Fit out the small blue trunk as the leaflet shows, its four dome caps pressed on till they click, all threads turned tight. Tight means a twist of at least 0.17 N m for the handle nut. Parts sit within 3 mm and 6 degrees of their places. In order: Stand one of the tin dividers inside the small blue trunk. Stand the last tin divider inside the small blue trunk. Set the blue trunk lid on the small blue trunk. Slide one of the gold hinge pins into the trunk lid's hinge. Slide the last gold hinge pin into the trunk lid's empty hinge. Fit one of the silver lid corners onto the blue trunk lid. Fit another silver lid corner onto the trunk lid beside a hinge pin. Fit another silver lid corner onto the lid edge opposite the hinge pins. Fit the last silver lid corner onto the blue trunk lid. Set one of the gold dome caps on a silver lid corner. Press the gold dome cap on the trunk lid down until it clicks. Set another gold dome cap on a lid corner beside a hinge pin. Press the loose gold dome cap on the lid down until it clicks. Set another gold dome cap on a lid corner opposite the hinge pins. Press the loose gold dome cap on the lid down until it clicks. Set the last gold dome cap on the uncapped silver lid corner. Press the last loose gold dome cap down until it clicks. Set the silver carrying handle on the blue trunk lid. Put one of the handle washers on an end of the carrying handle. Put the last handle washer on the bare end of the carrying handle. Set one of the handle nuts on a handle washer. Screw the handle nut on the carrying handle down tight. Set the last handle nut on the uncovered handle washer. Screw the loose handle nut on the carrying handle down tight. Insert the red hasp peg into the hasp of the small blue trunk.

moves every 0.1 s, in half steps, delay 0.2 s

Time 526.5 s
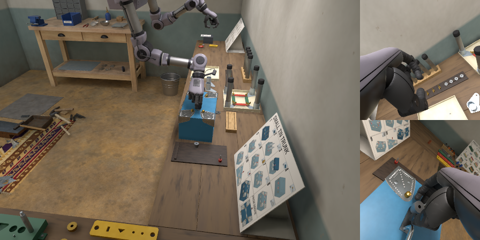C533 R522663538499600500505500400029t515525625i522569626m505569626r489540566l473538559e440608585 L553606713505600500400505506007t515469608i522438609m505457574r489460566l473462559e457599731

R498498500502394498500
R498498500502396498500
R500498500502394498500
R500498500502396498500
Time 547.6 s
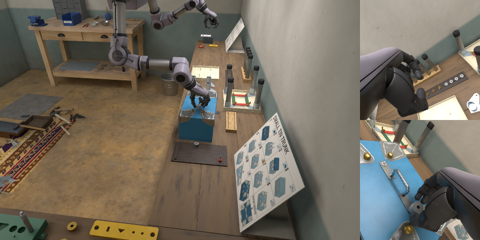C533 R522663538500600500595500531028t515525624i522567625m505568625r489540566l473538559e423602551 L553606713505600500400505506007t515469608i522438609m505457574r489460566l473462559e457599731

Rt500498500i500495500m500496500
Ri500495500m500496500
Ri499494500m500496500
R500500500500504500500i500500499m500496500
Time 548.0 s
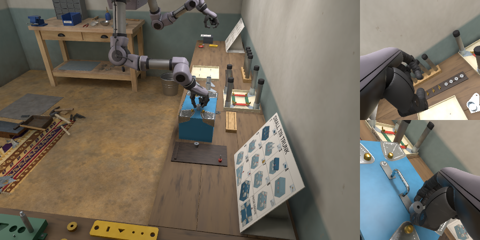C533 R522663538500600500595500531022t515525624i522561626m505562625r489540566l473538559e423602551 L553606713505600500400505506007t515469608i522438609m505457574r489460566l473462559e457599731

R500500500500522500500i500501499m500496500
R500502500500544502500m500495500
R498502500500572502500m500498500
R500502500498594500500t501507499i500497499m500498498r500500499
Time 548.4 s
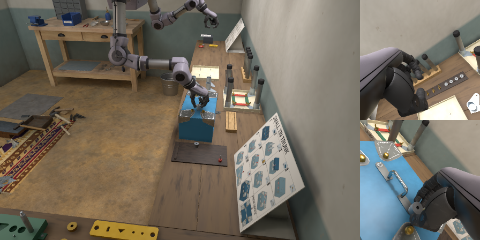C533 R522663538500600501599500515021t515524624i522561625m505559626r489540566l473538559e422604555 L553606713505600500400505506007t515469608i522438609m505457574r489460566l473462559e457599731

R498502502498602500500t501514498i500494499m500495497r500500497l500500498
R500500502498604500500t502518496i499491498m500493496
R500500500498604500500t502515496m500492496r500500497l500500497
R500500500498604500500t503517495i499490497m500490496r500500497
